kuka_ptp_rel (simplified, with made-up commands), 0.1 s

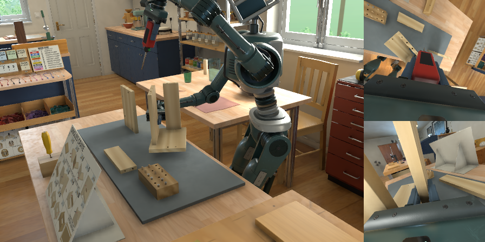R joints 29 10 -29 64 -67 70 -93, 499 32 141, 0 100 0, 100 0 -1, 18. L joints 138 17 -102 74 -61 91 96, 489 49 554, 34 -8 -94, 58 -76 27, 42. Torso joints 440. Base. Camera 311 1535 737, 4 -93 -37, -100 -2 -5

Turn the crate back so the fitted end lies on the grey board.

R: GRIP(0.0)
L: GRIP(31.9)
